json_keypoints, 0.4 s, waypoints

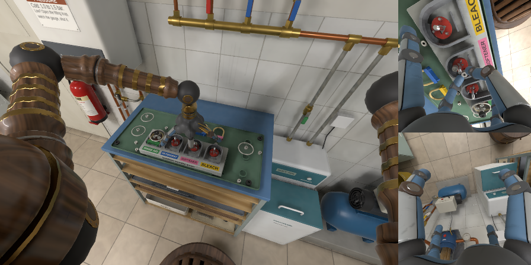R 516 -705 259, 0 0 -100, 84 54 0, 195, tips 0 -110 179, 109 0 179, 0 109 179, -109 0 179. L 560 215 85, 0 0 -100, -92 -38 0, 12, tips 0 15 180, 134 0 168, 0 -16 179, -131 0 169. Base. Camera 112 24 709, 63 21 -75, 32 -95 0
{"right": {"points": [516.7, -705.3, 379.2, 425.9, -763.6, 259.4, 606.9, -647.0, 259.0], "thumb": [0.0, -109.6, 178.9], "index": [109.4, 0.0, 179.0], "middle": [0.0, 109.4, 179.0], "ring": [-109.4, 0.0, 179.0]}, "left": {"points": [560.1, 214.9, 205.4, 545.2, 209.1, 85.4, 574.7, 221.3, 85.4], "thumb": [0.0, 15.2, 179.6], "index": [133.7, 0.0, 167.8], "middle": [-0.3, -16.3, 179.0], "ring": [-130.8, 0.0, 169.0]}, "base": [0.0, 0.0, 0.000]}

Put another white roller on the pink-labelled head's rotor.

{"right": {"points": [517.0, -705.5, 378.9, 426.1, -763.9, 259.2, 607.2, -647.2, 258.6]}, "left": {"points": [560.9, 215.4, 192.0, 550.9, 211.4, 72.1, 569.4, 219.1, 72.0], "thumb": [0.0, 11.8, 176.9], "index": [136.4, 0.0, 166.0], "middle": [-0.2, -10.2, 176.3], "ring": [-130.9, 0.0, 168.9]}, "base": [-0.2, 0.5, 0.000]}
